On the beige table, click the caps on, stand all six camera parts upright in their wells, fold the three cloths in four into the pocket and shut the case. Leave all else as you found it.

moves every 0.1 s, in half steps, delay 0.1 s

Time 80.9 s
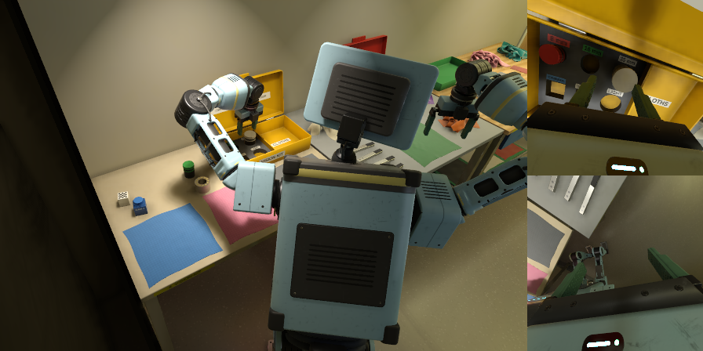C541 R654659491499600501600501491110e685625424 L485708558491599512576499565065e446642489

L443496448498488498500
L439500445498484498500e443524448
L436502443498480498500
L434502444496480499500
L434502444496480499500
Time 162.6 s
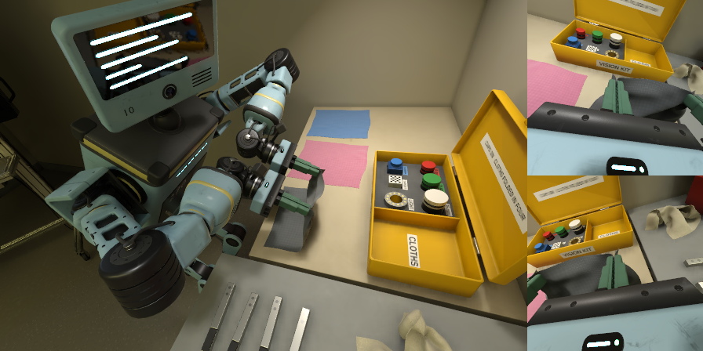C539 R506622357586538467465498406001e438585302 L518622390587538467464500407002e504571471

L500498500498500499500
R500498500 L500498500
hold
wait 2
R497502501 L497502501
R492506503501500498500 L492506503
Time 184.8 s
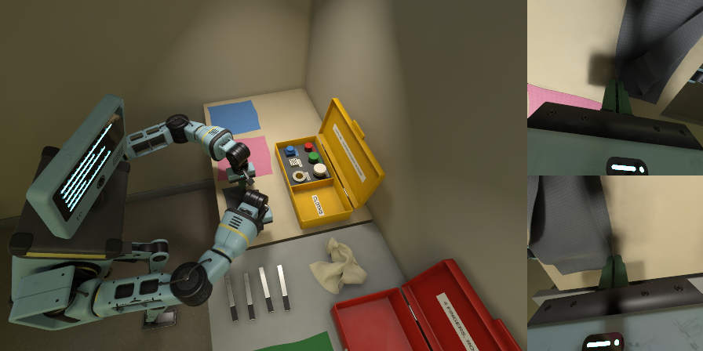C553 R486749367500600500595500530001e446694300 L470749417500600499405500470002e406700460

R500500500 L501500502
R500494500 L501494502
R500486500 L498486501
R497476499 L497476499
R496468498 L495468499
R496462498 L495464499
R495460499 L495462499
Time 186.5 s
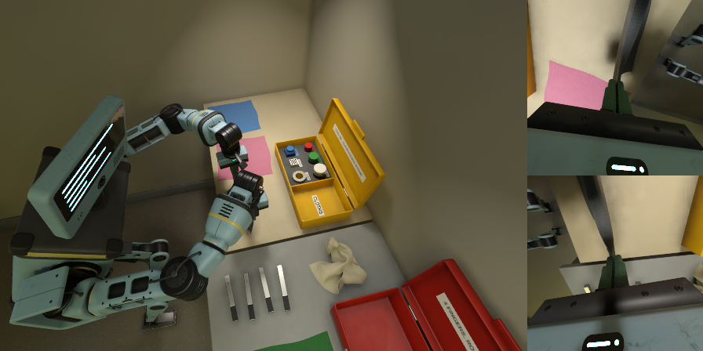C553 R482720366500600500593500536001e444679300 L463721415500600500407500464002e403683461

R500470504501488497500 L481468495498488501500e491480505
R505474509501484495500 L480474493498484501500e488476507
R508484514501480495500 L477484493501480502500e489470504
R515490517503476494500 L476488491500476500500e488476507
R518496519502474492500 L476494491500472500500
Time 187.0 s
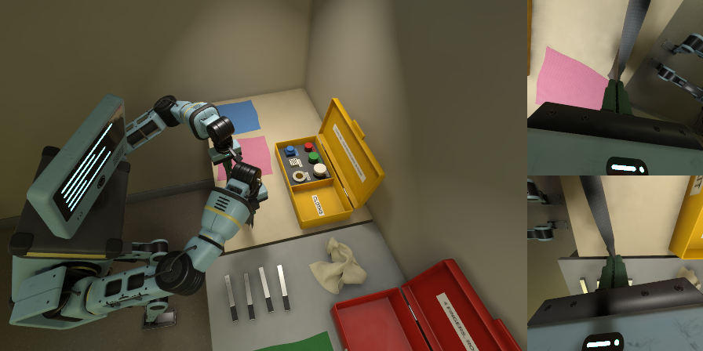C553 R483713369504600501587496549001e442675303 L457714413500600500413500450002e400676463

R520498523503472489500 L476498491500470500500
R521500527505468488500 L475500489500470500500
R520502526505468488500 L475500489498470501500
R520502526505470488500 L477500488498468501500
R518502527506472487500 L480502486500468500500
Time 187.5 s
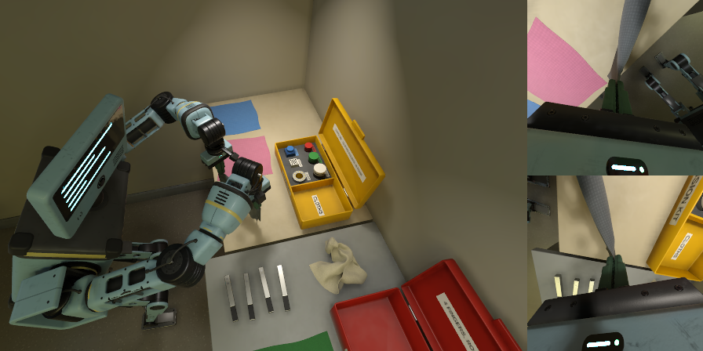C553 R489713375512599507569487571001e442676308 L451713410500600499431499428002e398675465

R516502528507472489500 L481502483499470498500
R514502529509470488500 L482502481498470497500
R514502531509470488500 L483502480498470497500e496488500
R511502531509472488500 L485502479499470498500
R511504531510472489500 L486502480499470498500
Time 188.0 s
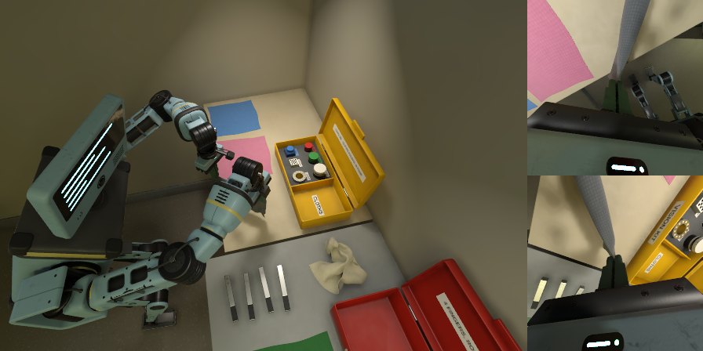C553 R493714384519596518545475586001e442678309 L446714405503600499455500411002e397673465

R511504531512472488500 L486504480499470498500
R509504532512472488500 L490504478500470496500
R507504531511470491500 L491504477500468496500
R503504533512470493500 L493506476501468497500
R503504533512472493500e500512504 L496506477502470496500
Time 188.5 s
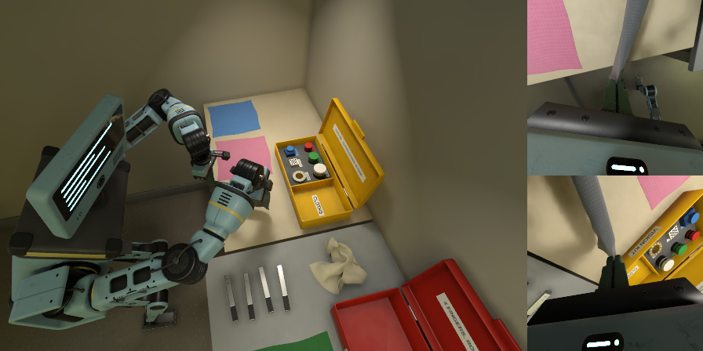C553 R495715392521592533517463591001e443683310 L443715400506600500483501401002e398672463

R501508534513470495500e500514507 L498506476504468495500
R501506534513472495500e499514514 L498504476502470496500e509482476
R500506532511474496500 L499504478503472498500e509482476
R500504528510478497500 L498504480503476498500e512498481
R499506519508482498500 L500504484502480496500e511504487
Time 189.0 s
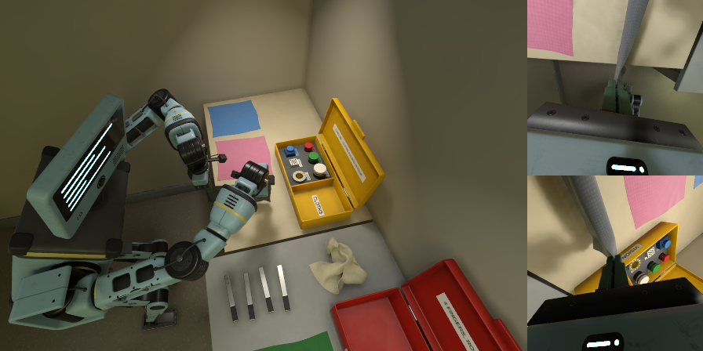C553 R495716401514587548491453588001e442686314 L442716393508600505511504401002e401669458

R499502514507486496500 L500502488501486497500e507500489
R501500509505492497500 L499502494500492500500e503498494
L499502498500496500500e504504495
Le502502499
hold
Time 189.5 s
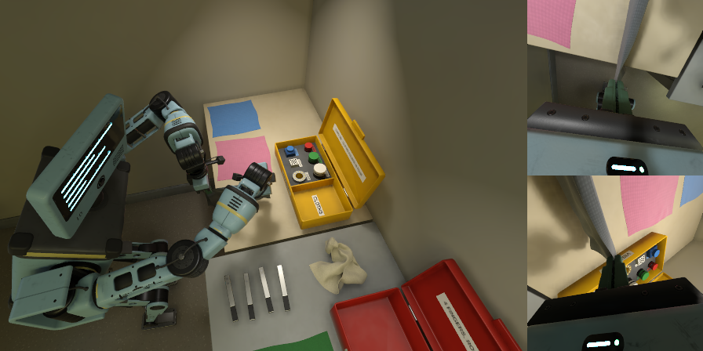C553 R495717404511584552483450585001e442687315 L442717391509599507521505402002e402669456

hold
R500502500
hold
hold
R502502496 L500500496
R503504494 L500504493501500502500
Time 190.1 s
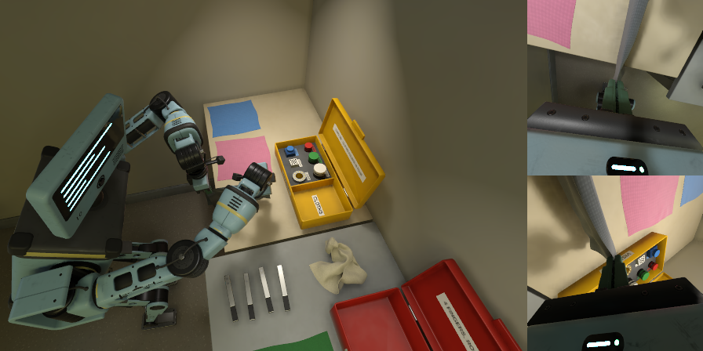C553 R495717404511585552483450585001e442687315 L442717391509599507520505402002e402669456

R505508488 L502508487
R505510481 L503510482503500501500
R505512476 L505514476
R507514473 L507516473503500501500
R507518473 L507516473
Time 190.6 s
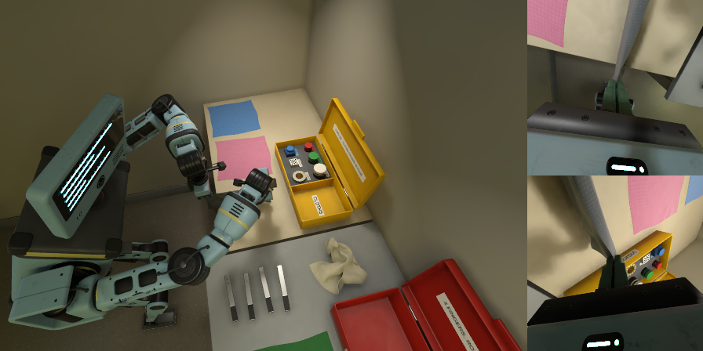C553 R496720399511585552483450585001e444690309 L443720386508599509520507402002e405670451

R507518473 L507516473503500501500
R508518474 L505518474503500501500
R506518475 L505520474504498500500
R506522475 L505522474
R506522475 L506520475503500501500
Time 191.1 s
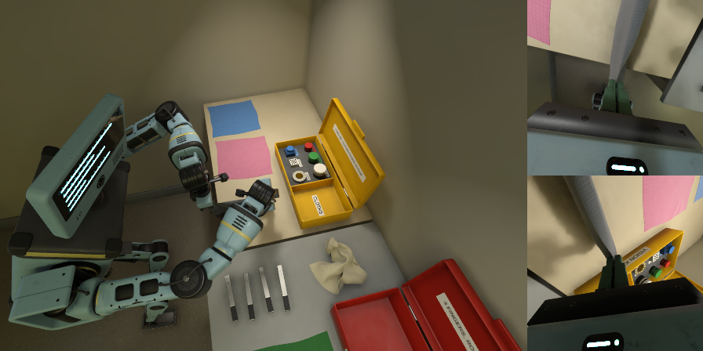C553 R498725391511584552483450585001e446694302 L445725378508599512521510403002e410672443

R506522475498498501500 L505520476504500502500
R505522476 L505522476505500501500e512502465
R506522475 L505522476504500500500e509502472
R506522475 L505522476504500500500e509504472
R505522476 L505522476
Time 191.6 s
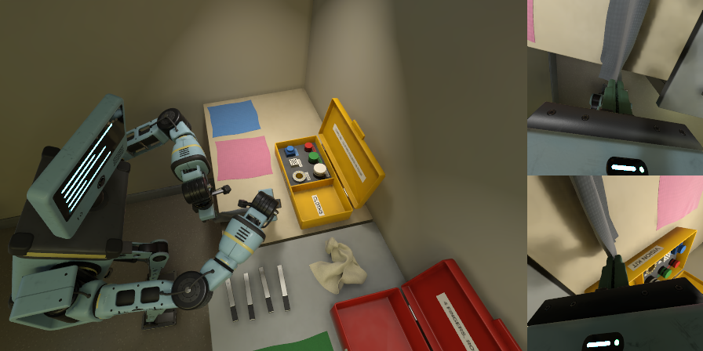C553 R499731385510585552482450585001e446698296 L446731372507598516521514403002e413673434

R506522478e501504478 L506522475504500502500
R507522477501500502500 L507522477505500501500
R506520475 L505522476
R505522476 L505520476504500500500
R505522476 L505522476
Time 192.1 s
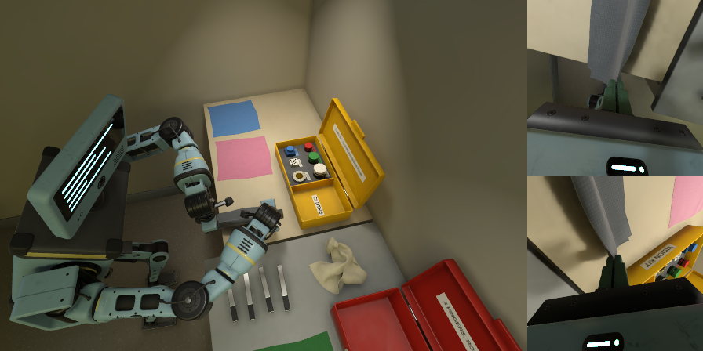C553 R501737378509585552483450585001e447700290 L448737365506598520520518404002e415677426

R505524476 L506522475503500501500
R506522475498498501500 L506522475505500501500
R507520477 L505522476
R505522476 L506520478504500500500
R504520479 L505518481
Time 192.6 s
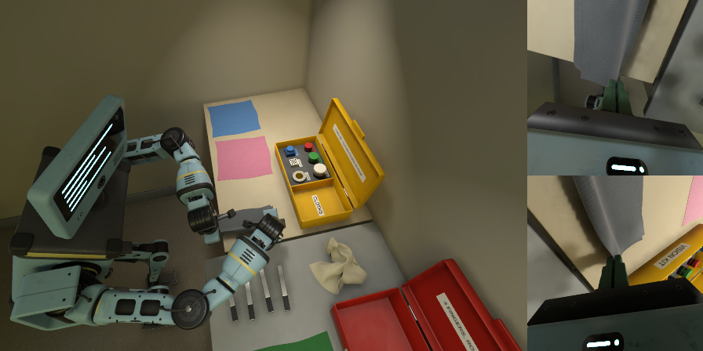C553 R502744372508585552482450585001e446704285 L450743359505597524520522405002e417681416

R504516484 L503516482503500501500
R505510488 L503512489
R502508492 L502506492
R501504497501500502500
R500502500
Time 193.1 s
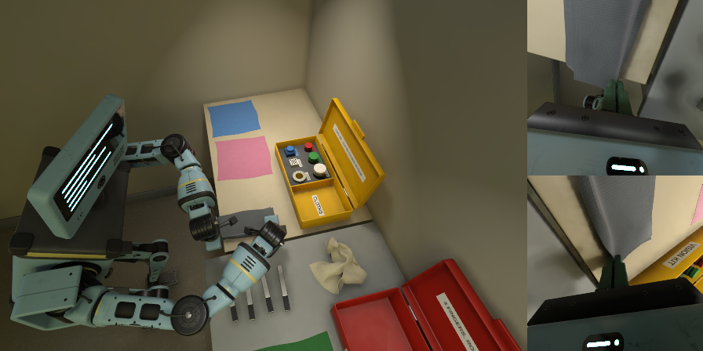C553 R503746369508585552483450585001e446706283 L450746355505597525520523405002e418683413

R500500500
hold
R500500500500500500514 L500502500500500500515
R500500500500500500506 L500502500502500499506
R500500500500500500504 L500500500
hold
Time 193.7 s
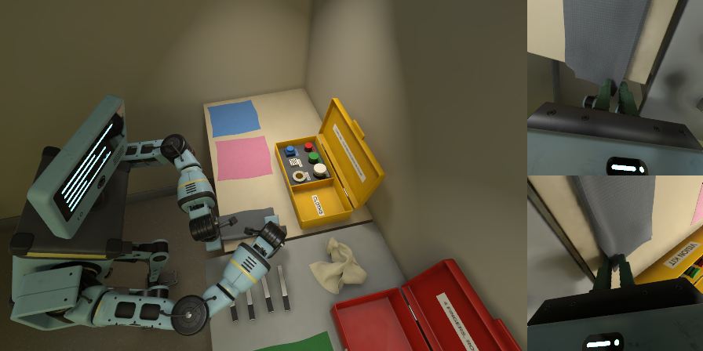C553 R503746369507585552483450585006e446706284 L450746355506597525520524405006e418682412

R501500497 L502500499500500500505
hold
R500500500500500500505 L499500498501500502505
R500500500
R499498498500500500504 L501498497500500500504
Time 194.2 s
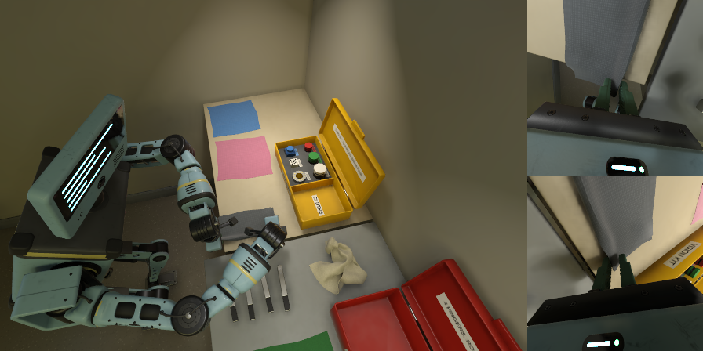C553 R503746368507585552483450585015e446706283 L450746355505596526520524405016e418683412

R501496497497500499500 L501496497497500499500
R502492496497500499505 L500492496497500499505
R500486496495500499500 L501486495497500499500
R500482493490500499500 L501482495496500500503
R499476491487502498500 L501478495495502499500e495480507
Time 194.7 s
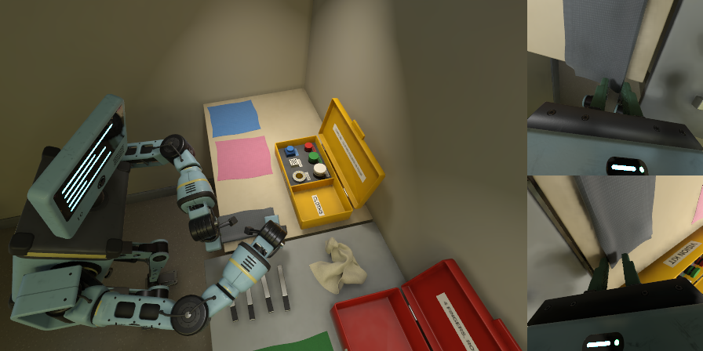C553 R503744367508587549482453586024e446703284 L451744354505597524520522405028e417682412

R498472489486504499504 L501476497495504496504e494476510
R496468486485510502500 L498476501497508495500e496484514
R494470482484514505500 L499482505499512494503e497488518
R491470480485520506500 L496486509501518490500
R488470475486524508505 L493488511503520489504
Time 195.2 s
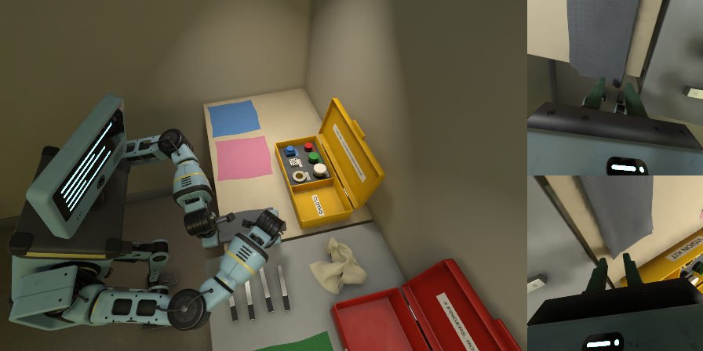C553 R503736363511593536491465593028e446695285 L451738354512597520514518403035e416676416

R486474471487526510500 L492492514505522488500
R486474471487528510500 L495494515505524488503
R486474471487530510500e496466493 L493496516506524487500
R484472472487528510504e495466496 L493496516506524487504
R484472472487528510500e499478503 L493494516505524488500
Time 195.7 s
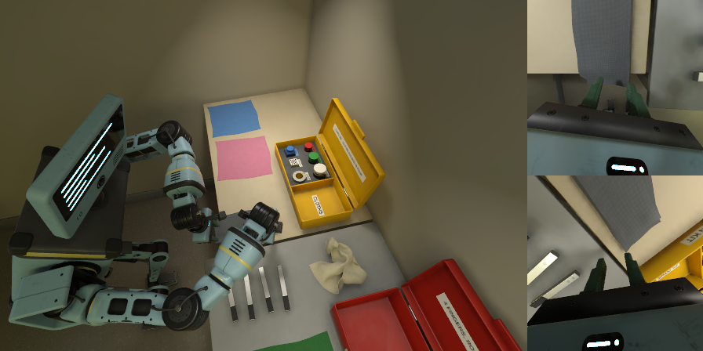C553 R499729356510597521519477595037e445687283 L448736358528594520494523403046e415672422

R484474472485528511500e498480504 L492494514505526488503
R484474472486528513500e498476504 L492496514506524487500
R484468472488528512500 L493492516506524487500
R482474469487530510500 L492496514506524487500
R480474470489530509505 L493496511507524489504e490480515
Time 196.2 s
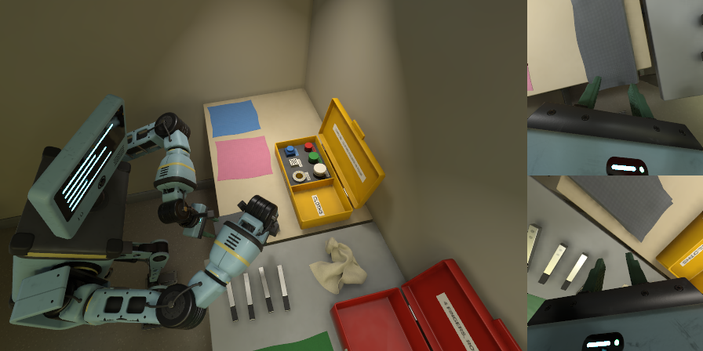C553 R495721347505600507546491588037e444681283 L446735362544588516475530408049e413669429

R479476468491530508500 L493500511510522489500
R476476463494530506500 L493502511514522487500
R472480461496530505497 L493504509516520488500
R471480459497532502500 L495504507519520489503
R470480457498532501500 L496508505521518488500
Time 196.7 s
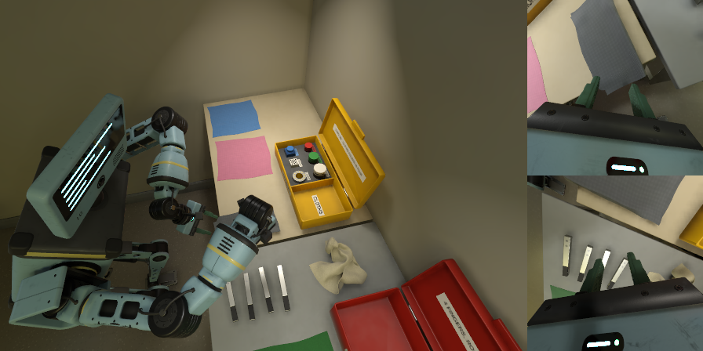C553 R488715338501600500571499571039e442678275 L445735365557581516461544419056e411665429

R469480455498532501500 L496508505521518488500
R468482454499534503500 L496508505522520487500
R469482455501534502500 L496508505522518487503
R469482455500532500500 L495508503521518488500
R471482459500530500500e479488457 L496506505519518489500
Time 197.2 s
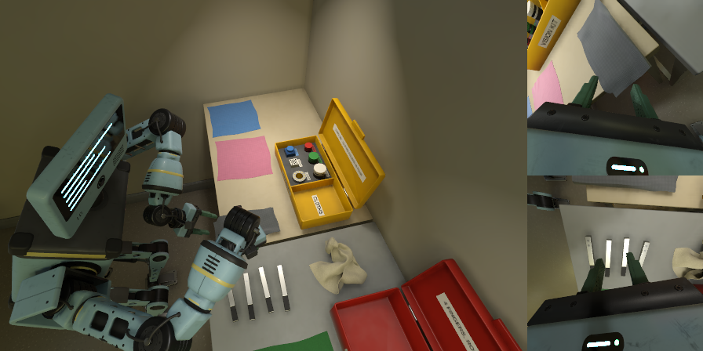C553 R480710325501600500589499545039e438677261 L443737366569569520454564438059e411663423

R483490475498518501500 L498504504512510493500e506512494
R495496491 Le514538513
R500502500 Le517550520
R501500502501500502500 L500502500500500500500e516552519
R499500498 L499500498502502499504e514552515
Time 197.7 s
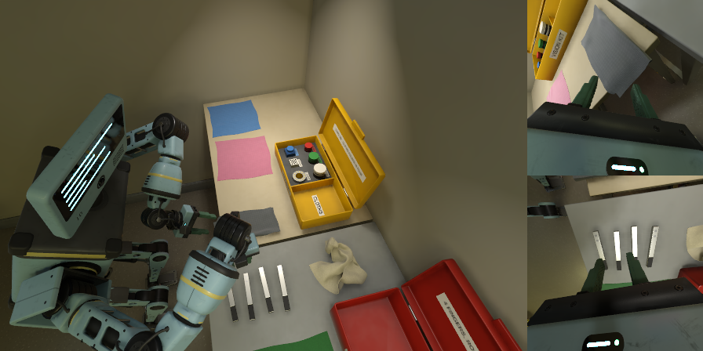C553 R477708321500600500594500535039e436675258 L443738367573565520453570446059e414672426

R488494484500512500500 L498504501507506496500e509532507
R476488467500526500500 L498506504516512491497
R467484459500532500500 L497508502521516488500
R463486457500532500500 L496510500522516490500
R462488459500532500500 L498512501520512491500
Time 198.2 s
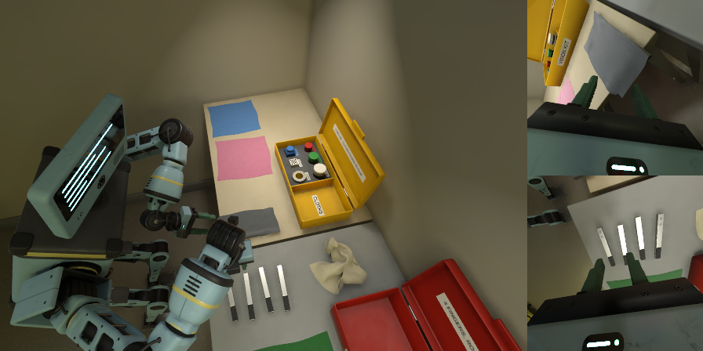C553 R471705314501600500599499516039e432675249 L442739367579557520454579459060e415675424

R461492460498534501500 L501514502519510489500
R459494461498534501500 L500514500517510490500
R459494461501532502500e467496459 L498514501517508490500
R459494461501532502500 L498514501516506491500
R460494463500530500500 L500514500517506493500
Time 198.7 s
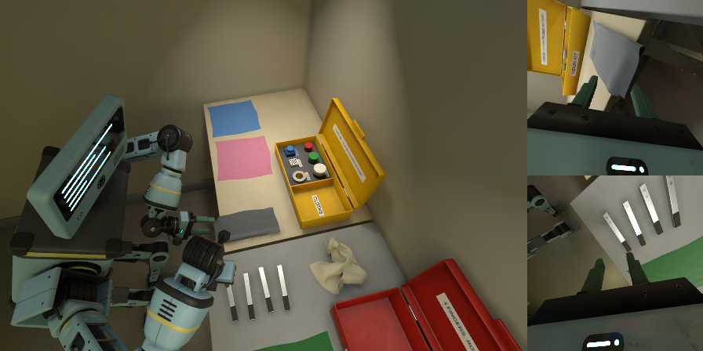C553 R460703303501600500599500485039e423676238 L442743368586545522459589478060e416676416

R467496471498526501500 L500512500515506494500
R472496477499522503500 L499510498510506494500
R481498483500516500500 L500508500509504495500
R488498488500510500500 L500506500e503512498
R494498494 L500502500502500499500e504512507
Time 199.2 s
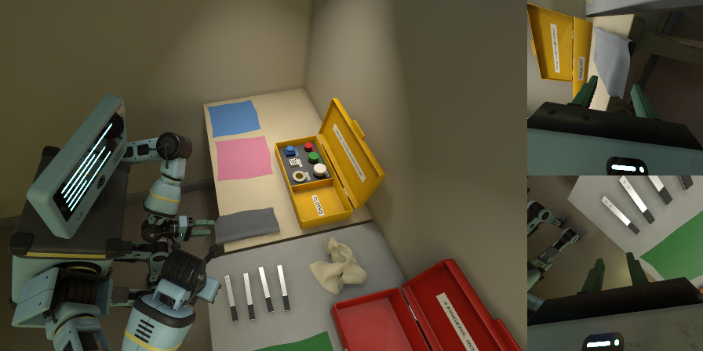C553 R453702296501600500593499464039e418677232 L442746367590538522463593490060e417678412

hold
R500500500
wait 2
L503504498
L507510496500500500503
L513514495
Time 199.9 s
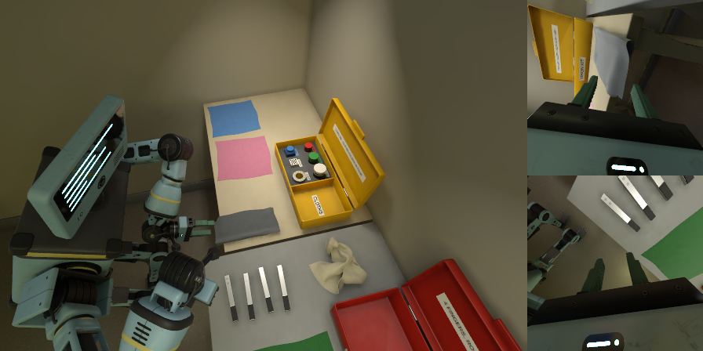C553 R452702295500600500593500463039e418677232 L442747367590538522464593490060e417679411

L519516493500502500493
L529512497
L532506502500500500492
L530502503
L524498502500500500493
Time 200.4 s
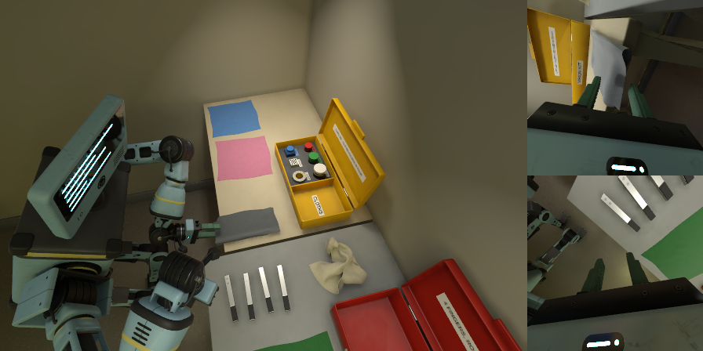C553 R452702295500600500593500463039e418677232 L449750367590538522464593490049e417681413

L517494502
L504494500500500500492
L499492498
L497490499500500500493
L497490499
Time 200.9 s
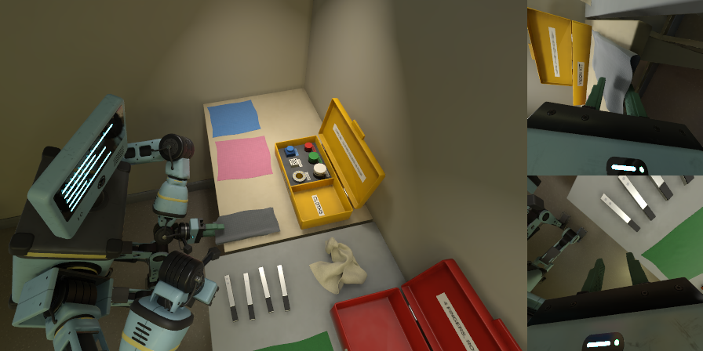C553 R452702295500600500593500463039e418677232 L452748367590538522463593491028e417679414

L497490499500500500492
L497492499
L497494499500500500493
L496498500
L496502500500500500495
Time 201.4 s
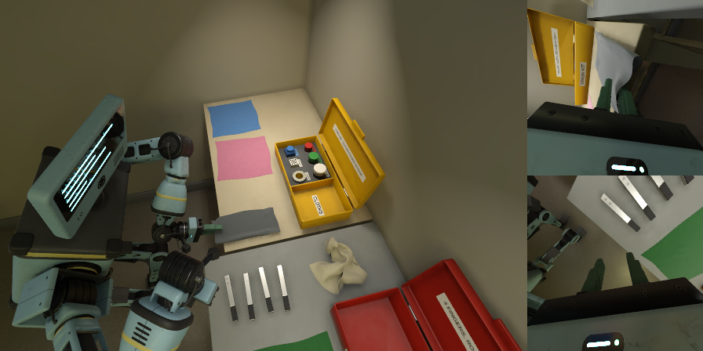C553 R452702295500600500593500463039e418677232 L451746366590538522464593491012e417678414

L497504499e500496496
L497506499500500500495
L497506499
L496506498
L497504499
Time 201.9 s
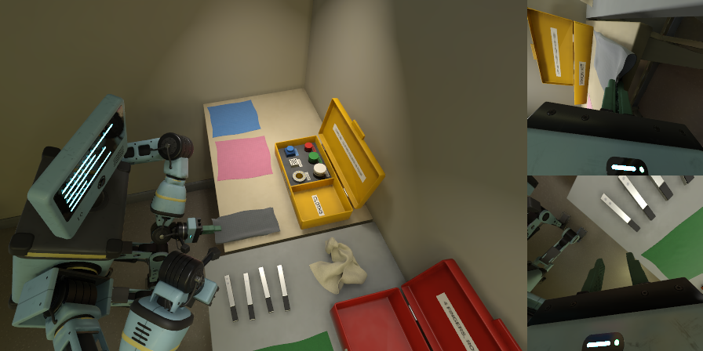C553 R452702295500600500593500463039e418677232 L450747366590538522464593490002e417679413

L497502499
hold
hold
hold
L501498502499500503500
L503494501500500504500
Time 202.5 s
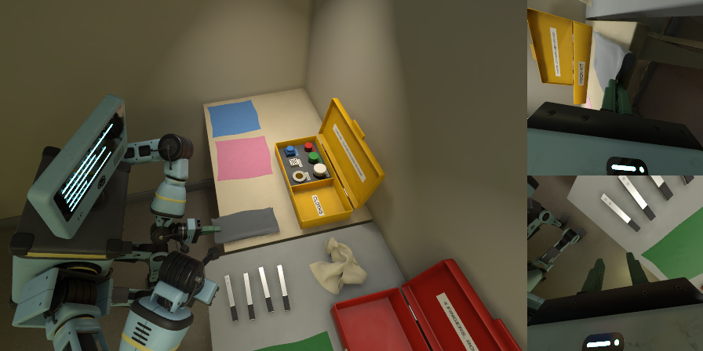C553 R452702295500600500593500463039e418677232 L450748366590538522463593490002e417679413

L505488501500500507500
L508482502497500511500
L511476503495500515500
L513470502496500516500
L515466505496500516500
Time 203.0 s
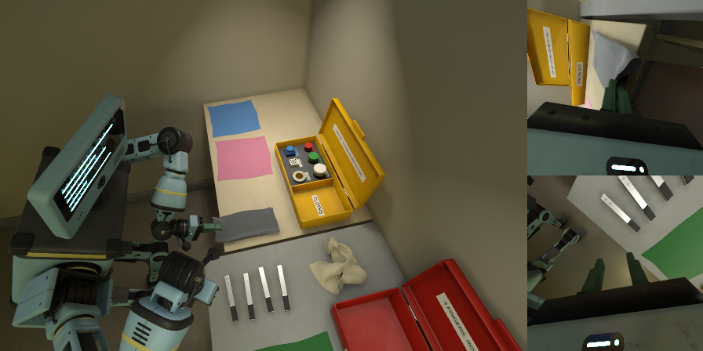C553 R452702295500600500593500463039e418677232 L452743367586547521454588488002e415674420

L517462506494500517500e486466539
L519458505494500517500
L519454505496500516500
L520450507496500516500
L521446508496502516500
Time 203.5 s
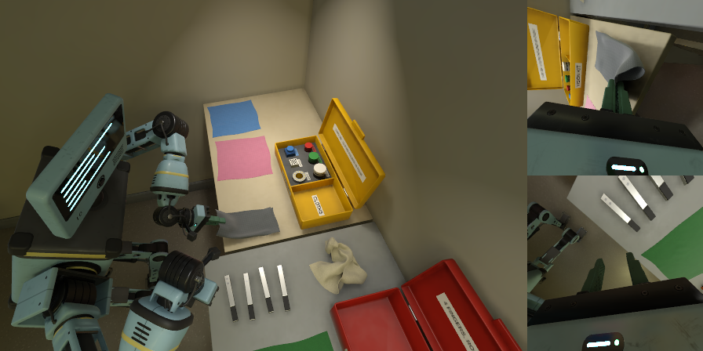C553 R452702295500600500593500463039e418677232 L457731368577561519441579485002e411666430

L524446509496500514500
L525446511496500514500
L524446509495500512500e482474517
L523444507495500512500e486480513
L520444507497500511500e496502514
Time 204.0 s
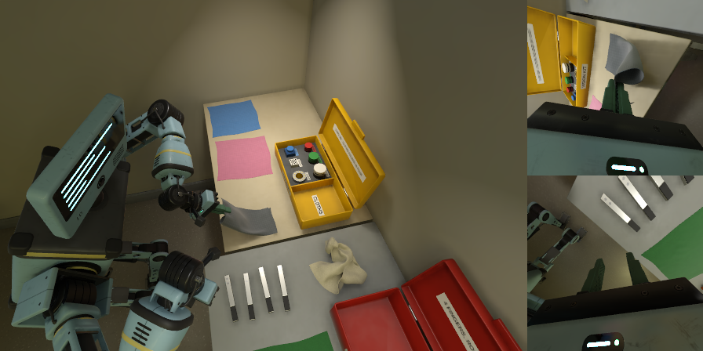C553 R452702295500600500593500463039e418677232 L463716371568571516431570482002e407660436

L517444509499500510500e501510513
L513442511498500508500e494492506
L508440509499500505500e489480502
L503438505500500504500e497496502
L500438504
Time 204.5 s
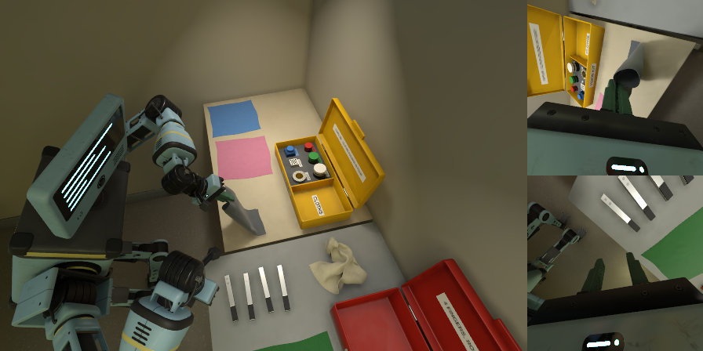C553 R452702295500600500593500463039e418677232 L467700373563577515426564481002e406659438

R500500500 L499438505499500503500
L497434506
L497436506
L496438505499500503500
L496440505
